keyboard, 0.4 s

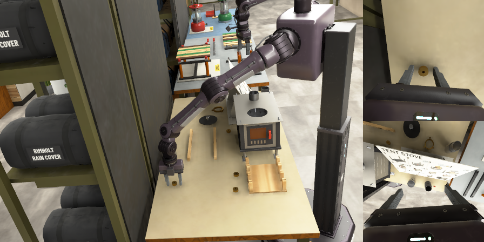R 286 671 2002, 0 100 0, -23 0 97, 110. L -178 1047 1300, 0 100 -1, 100 0 -8, 51. Base. Camera 1061, -7 48 87, 99 14 0

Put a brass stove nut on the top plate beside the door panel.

L> x40
